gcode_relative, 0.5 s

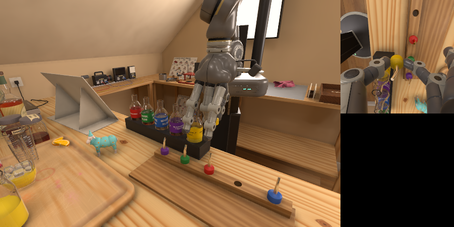R 486 -41 179, 1 0 -100, 92 -40 1, 22, tips 0 -25 175, 30 98 175, 0 21 178, -30 100 174. Base. Camera 947 -42 373, -89 -25 -37, -26 97 -3

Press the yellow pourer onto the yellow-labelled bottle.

G91 G1 X-69.4 Y-54.5 Z45.7 A-0.2 B-0.2 C-1.1 S7.6
M100 (index) 0.0 -2.5 0.2
M100 (ring) 0.0 -1.4 0.7
